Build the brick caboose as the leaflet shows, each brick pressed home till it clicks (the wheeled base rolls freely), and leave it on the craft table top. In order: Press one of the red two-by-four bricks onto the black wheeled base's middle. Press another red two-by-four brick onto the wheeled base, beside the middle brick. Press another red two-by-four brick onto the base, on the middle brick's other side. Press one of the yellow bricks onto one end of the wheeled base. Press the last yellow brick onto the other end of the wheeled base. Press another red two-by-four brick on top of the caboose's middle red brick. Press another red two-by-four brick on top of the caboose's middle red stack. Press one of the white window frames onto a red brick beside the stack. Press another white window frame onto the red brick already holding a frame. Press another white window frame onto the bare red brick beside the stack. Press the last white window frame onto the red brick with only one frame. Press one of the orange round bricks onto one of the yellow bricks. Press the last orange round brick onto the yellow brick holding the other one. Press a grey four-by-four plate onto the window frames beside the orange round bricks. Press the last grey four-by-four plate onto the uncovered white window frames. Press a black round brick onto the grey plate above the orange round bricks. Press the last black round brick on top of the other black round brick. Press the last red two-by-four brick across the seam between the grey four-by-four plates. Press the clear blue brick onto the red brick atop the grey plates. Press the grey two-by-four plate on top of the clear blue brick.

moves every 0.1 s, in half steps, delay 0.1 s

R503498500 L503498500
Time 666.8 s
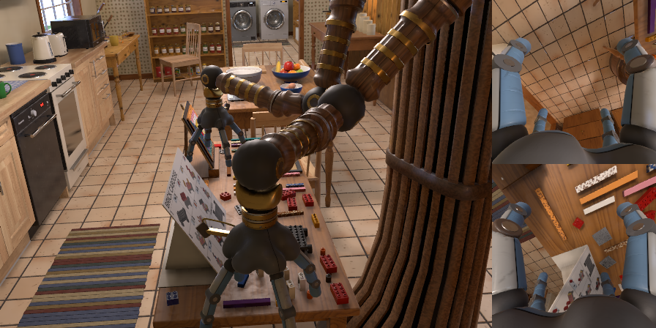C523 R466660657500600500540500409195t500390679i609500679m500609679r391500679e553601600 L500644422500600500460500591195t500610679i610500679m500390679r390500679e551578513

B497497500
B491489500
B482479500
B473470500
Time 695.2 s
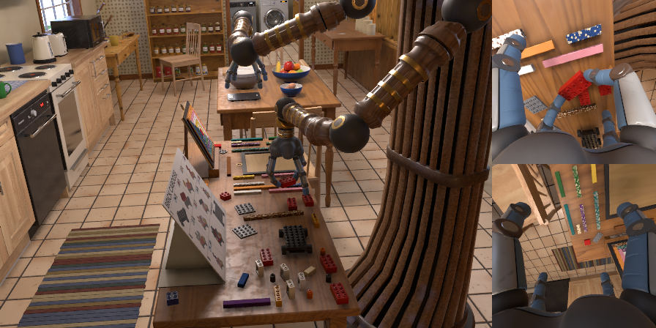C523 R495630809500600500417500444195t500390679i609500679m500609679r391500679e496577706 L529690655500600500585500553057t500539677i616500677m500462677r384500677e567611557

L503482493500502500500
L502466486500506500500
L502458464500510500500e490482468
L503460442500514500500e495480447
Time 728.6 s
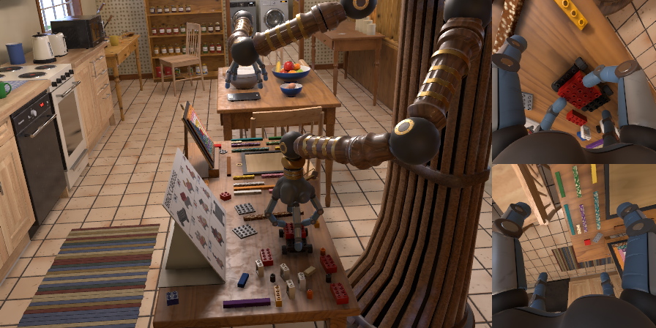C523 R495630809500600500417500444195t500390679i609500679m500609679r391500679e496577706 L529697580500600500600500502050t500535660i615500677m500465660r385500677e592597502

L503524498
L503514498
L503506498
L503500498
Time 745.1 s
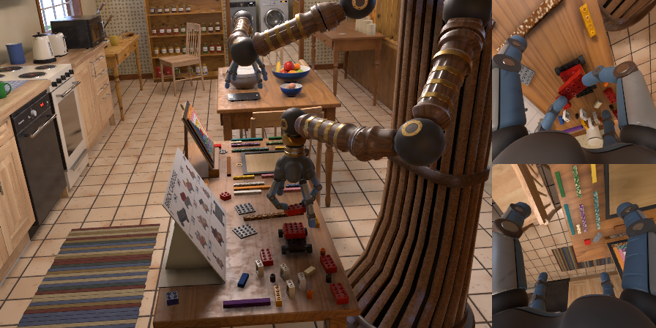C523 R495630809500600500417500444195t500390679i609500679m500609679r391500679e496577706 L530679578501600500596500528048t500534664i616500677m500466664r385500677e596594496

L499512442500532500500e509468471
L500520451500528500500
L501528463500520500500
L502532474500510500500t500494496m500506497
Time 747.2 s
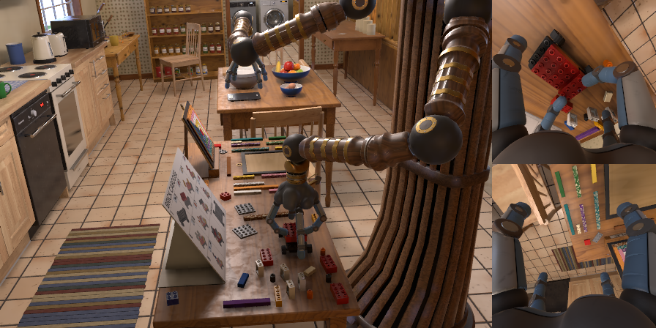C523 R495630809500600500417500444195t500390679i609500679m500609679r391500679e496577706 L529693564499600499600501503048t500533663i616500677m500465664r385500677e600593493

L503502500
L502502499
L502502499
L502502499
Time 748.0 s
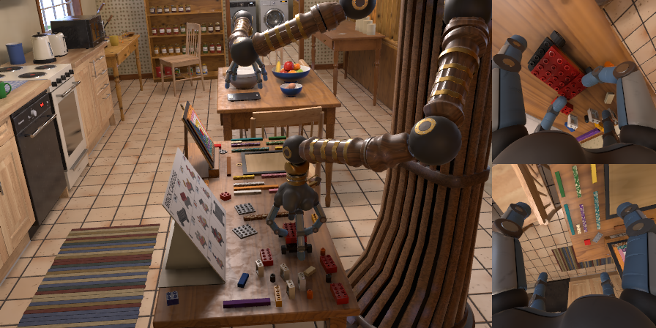C523 R495630809500600500417500444195t500390679i609500679m500609679r391500679e496577706 L529695564499600499600501503048t500533663i616500677m500465664r385500677e600594494

Lt500496498
L502504499
L502506499
L502508499e491498504
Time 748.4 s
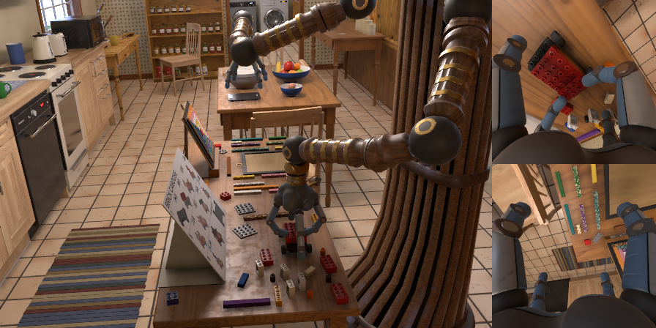C523 R495630809500600500417500444195t500390679i609500679m500609679r391500679e496577706 L529695564499600499600501503049t500533663i616500677m500465664r385500677e600594494

L502512499
L503514498
L503516498
L503518498m500508497
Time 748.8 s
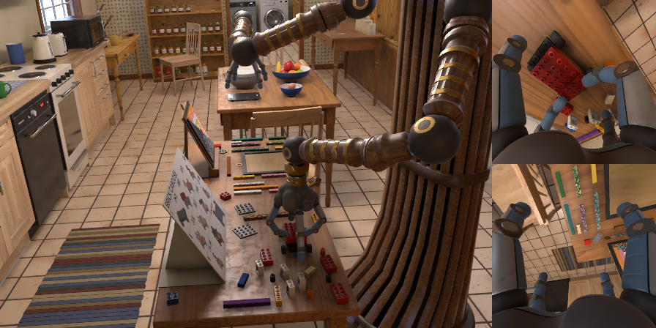C523 R495630809500600500417500444195t500390679i609500679m500609679r391500679e496577706 L529695564499600499600501503049t500533662i616500677m500465662r385500677e600593494

L502520499
L502522499
L503520500
L503522498
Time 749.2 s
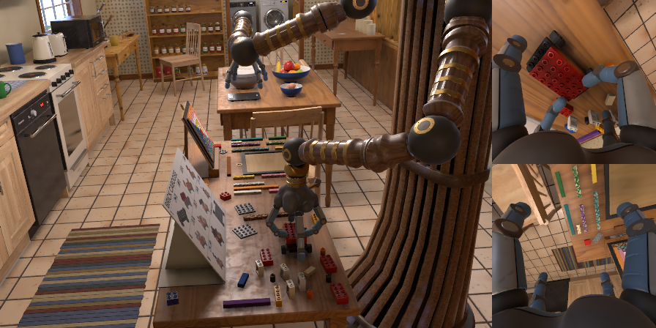C523 R495630809500600500417500444195t500390679i609500679m500609679r391500679e496577706 L529696565499600499600501503049t500534661i616500677m500465662r385500677e600594494

L503524498
hold
hold
L502516499
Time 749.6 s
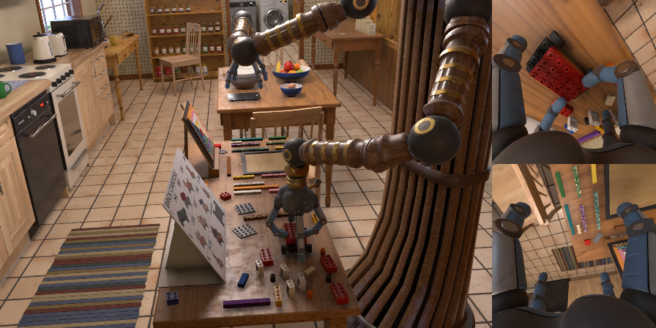C523 R495630809500600500417500444195t500390679i609500679m500609679r391500679e496577706 L529696564499600499600501503050t500534661i616500677m500465661r385500677e600594494

L502508499
L502502499
L504498499
hold
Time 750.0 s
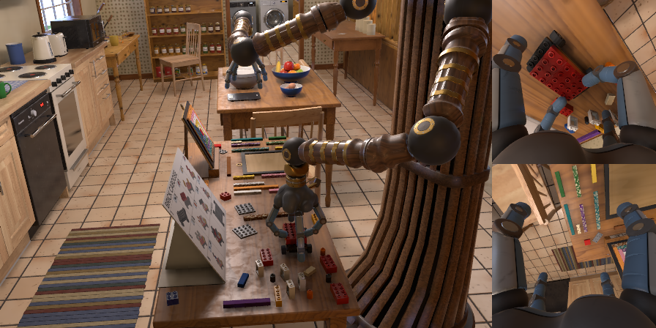C523 R495630809500600500417500444195t500390679i609500679m500609679r391500679e496577706 L529696564500600499600500503049t500534663i616500677m500465663r385500677e600594494

L503500500
hold
hold
hold
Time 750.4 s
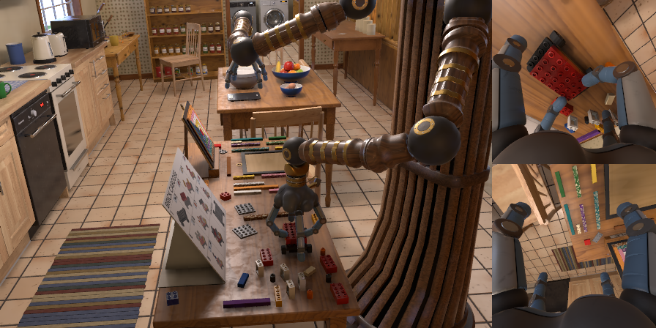C523 R495630809500600500417500444195t500390679i609500679m500609679r391500679e496577706 L529696564499600499600501503049t500533663i616500677m500465663r385500677e600594494

hold
L502498499
L502494499t500497499m500507497
Lt500499499m500502499
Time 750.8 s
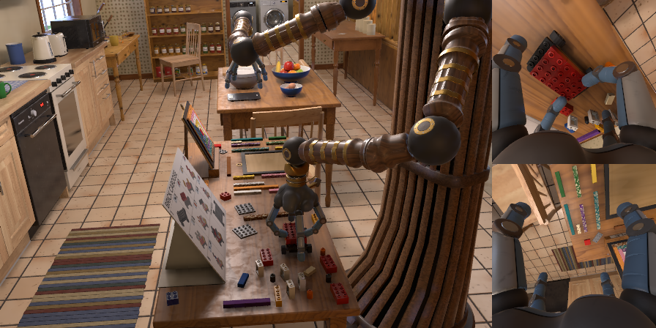C523 R495630809500600500417500444195t500390679i609500679m500609679r391500679e496577706 L529695564499600499600501503049t500534664i616500677m500466663r385500677e600594494

Lt500501500m500499501
Lm500498502
Lt500502503m500497503
Lt500503505i511500494m500495506r489500494
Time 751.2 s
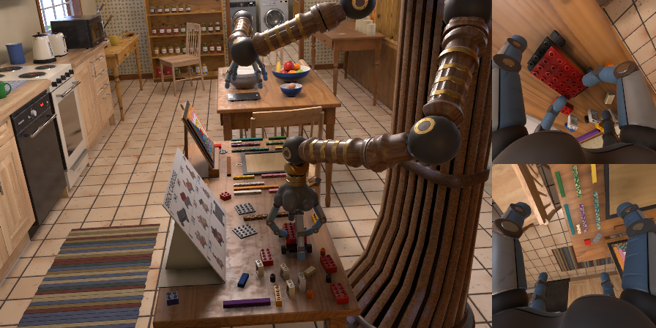C523 R495630809500600500417500444195t500390679i609500679m500609679r391500679e496577706 L529695564499600499600501503051t500535664i616500677m500464665r385500677e600594494

Lt500503505i519500489r480500489
Lt500505506i520500489m500497505r480500489
Lt500505503i512500492m500497503r487500492
Li506500496
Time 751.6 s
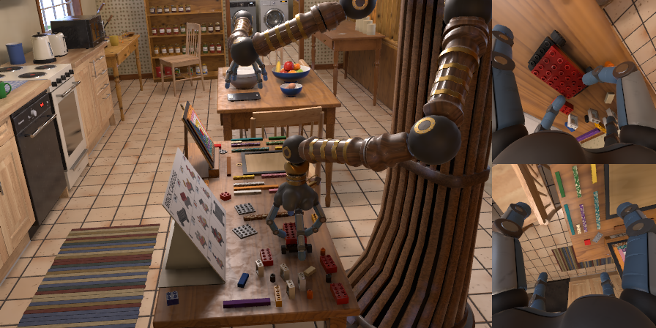C523 R495630809500600500417500444195t500390679i609500679m500609679r391500679e496577706 L529694564499600499600501503055t500535668i636500666m500460671r364500666e600593494

L504504499t500505501r498500498
L504496499t500503499m500500499
L504486499t500501499i502500499r498500498
L503474498t500499500i504500496r495500496
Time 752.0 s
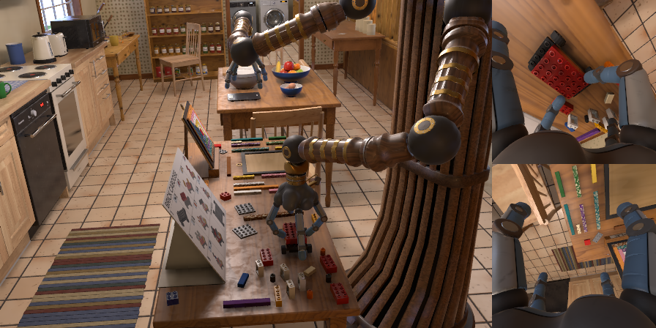C523 R495630809500600500417500444195t500390679i609500679m500609679r391500679e496577706 L529693564499600499600501503058t500538667i639500664m500460670r362500664e600593493

L502472499t500500502i505500495r494500495
L503478500t500501503i504500496r494500495e490486497
L503486500i503500498m500501500
Lr497500498
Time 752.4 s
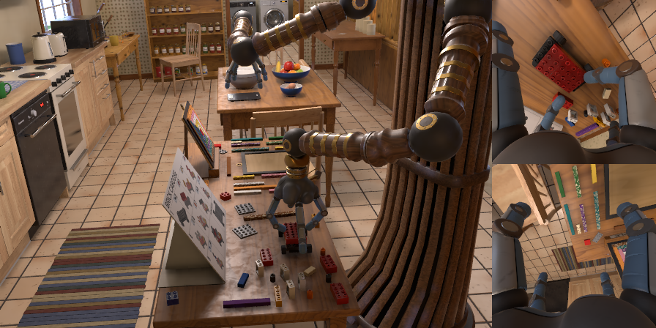C523 R495630809500600500417500444195t500390679i609500679m500609679r391500679e496577706 L529689564499600499600501503059t500539670i639500663m500460670r356500659e599591492

Li505500496
Li505500495
hold
Lt500501501i503500497m500499501
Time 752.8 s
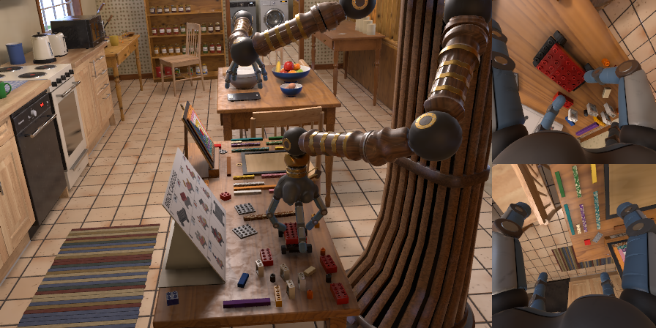C523 R495630809500600500417500444195t500390679i609500679m500609679r391500679e496577706 L529688564499600499600501503058t500539670i642500661m500461670r354500658e599591492

Lt500510506i505500496m500490506
Lt500532512m500471511
Lt500553511m500451511
Lt500556503i501500499m500442504
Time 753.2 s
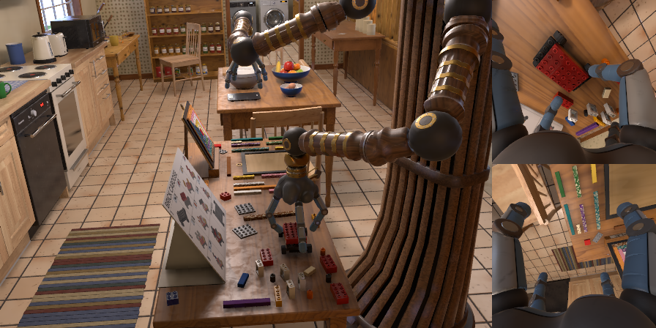C523 R495630809500600500417500444195t500390679i609500679m500609679r391500679e496577706 L529688564499600499600501503115t500570682i646500657m500435681r354500658e599591492

Lm500457498
Lt500518496m500475495
Lt500509497m500491497
hold
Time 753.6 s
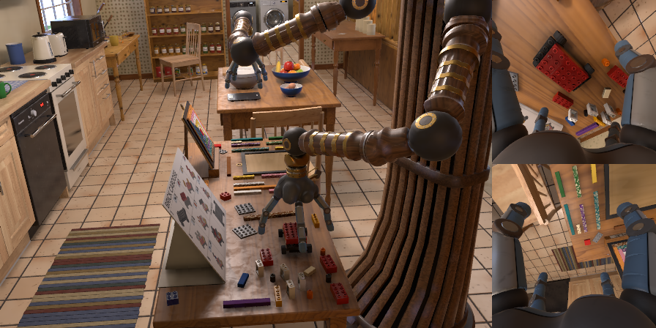C523 R495630809500600500417500444195t500390679i609500679m500609679r391500679e496577706 L529688564499600499600501503195t500608679i646500657m500392679r354500658e599591492

Lt500504499
Lt500500501m500499500
Lt500491501m500503500
L504498502500504500500t500486500m500509500
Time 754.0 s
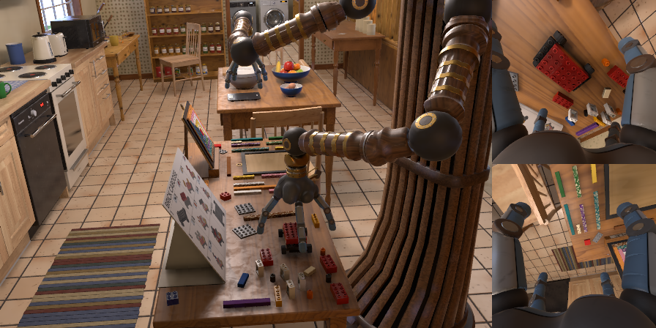C523 R495630809500600500417500444195t500390679i609500679m500609679r391500679e496577706 L529688564499600499600501503195t500611679i646500657m500390679r354500658e599591492

L506496505500508500500m500512500
L509496509498512501500t500492500m500512500
L509496513497516500500t500494500m500512500
L513496518497520500500t500494500m500512500
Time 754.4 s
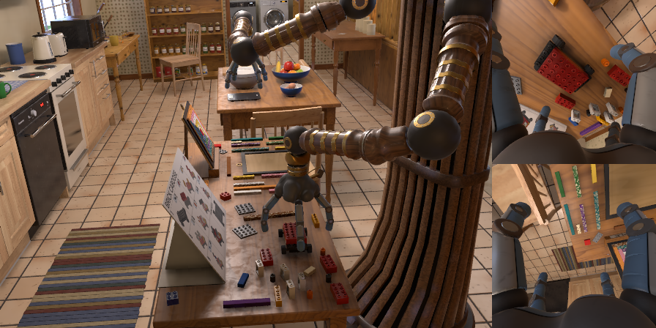C523 R495630809500600500417500444195t500390679i609500679m500609679r391500679e496577706 L531688567499600498600501494170t500595679i646500657m500406679r354500658e597589492

L512494521498522501500t500495500m500512500
L512494521498524501500t500494500m500512500
L515494521499524498500t500493500m500512500
L515496521499524498500t500492500m500512500
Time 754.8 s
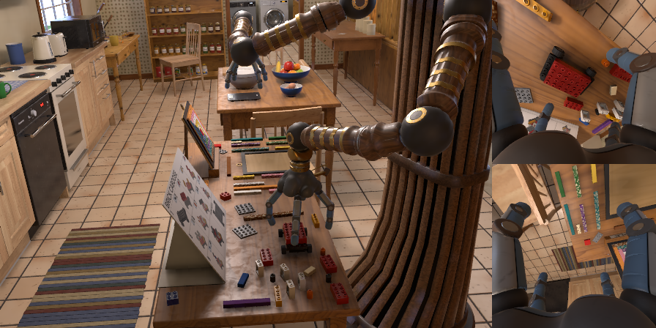C523 R495630809500600500417500444195t500390679i609500679m500609679r391500679e496577706 L533687571498600497598501478150t500589679i646500657m500419679r354500658e595588493

L514496520498524501500t500492500m500512500
L512494521498524501500t500492500m500512500e474486508
L513494522498524501500t500492500m500512500e474486508
L513498522498524501500t500491500m500512500e475488510
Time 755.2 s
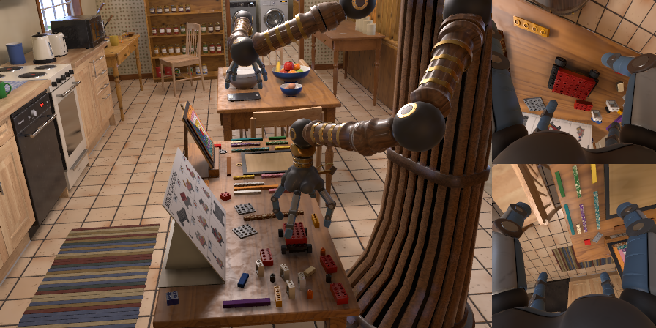C523 R495630809500600500417500444195t500390679i609500679m500609679r391500679e496577706 L535686576497600495591500459123t500577679i646500657m500435679r354500658e589585494

L511500522498524501500t500491500m500512500
L511500522498524501500t500490500m500512500
L512502521500524500500t500488500m500506500
L513504522500524500500t500488500m500505500
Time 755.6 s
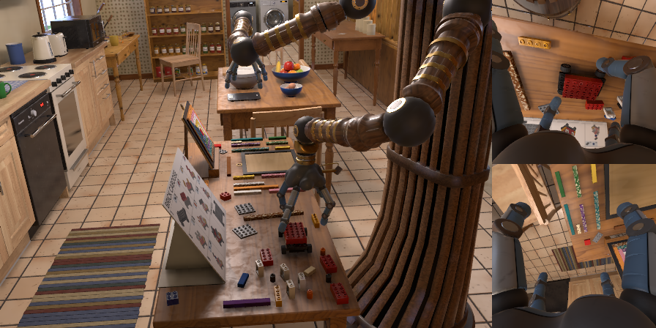C523 R495630809500600500417500444195t500390679i609500679m500609679r391500679e496577706 L537686581496600495583500444100t500567679i646500657m500447679r354500658e586583496

L515504521498522501500t500488500m500504500
L514502520498522501500t500488500
L514502520498524501500t500498499i499500501m500505499
L515502521498524501500t500496499i495500504m500509498r503500503
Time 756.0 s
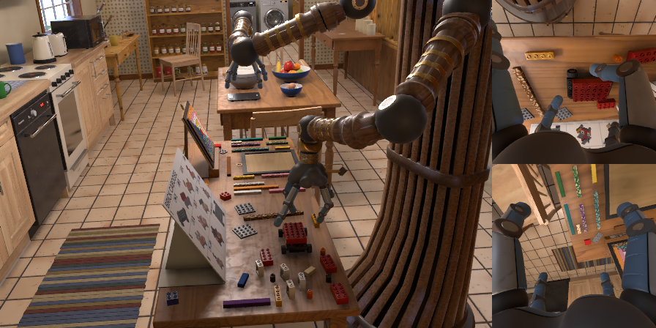C523 R495630809500600500417500444195t500390679i609500679m500609679r391500679e496577706 L540687586494600494570500429080t500551679i646500657m500452679r354500658e581582499

L515502521500524503500t500499500i499500500m500501500r500500499
L514502520500524503500t500495499i499500501m500503499r501500500e478488513
L514502520498524501500t500500501i503500497m500495501r498500498
L515502521498524501500t500498501
